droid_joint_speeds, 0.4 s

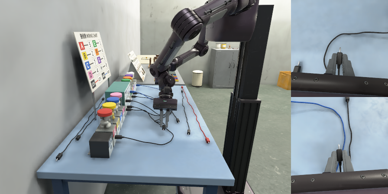R joints 1 35 -41 97 1 -93 -56, 379 -296 53, 6 -54 -84, -99 -11 0, 13. L joints 67 35 -119 89 -76 -38 60, 376 324 56, 5 54 -84, 99 -10 0, 13. Torso joints 914. Base. Camera 407 1150 462, 6 -95 -31, -100 -6 0

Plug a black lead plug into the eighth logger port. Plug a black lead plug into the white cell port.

[0.02, 0.26, 0.03, 0.10, -0.28, 0.40, -0.32, 1.00, 0.11, -0.41, -0.05, 0.04, -0.08, -0.14, -0.23, 1.00, 0.004, 0.000, 0.000, 0.000]
